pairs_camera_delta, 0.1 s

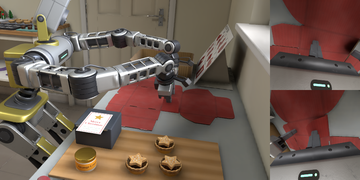R 140 39 1011, 20 64 74, -23 76 -60, 0. L 177 7 1149, 5 97 25, -24 26 -93, 0. Base. Camera 480, 2 -92 -40

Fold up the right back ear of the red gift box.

R: position x=+3 y=+12 z=+16 grip=+1 | L: position x=-1 y=+8 z=+0 rotation rx=-0.3 ry=+0.1 rz=+0.4 | base forward=+0 left=+0 turn_left=+0.0
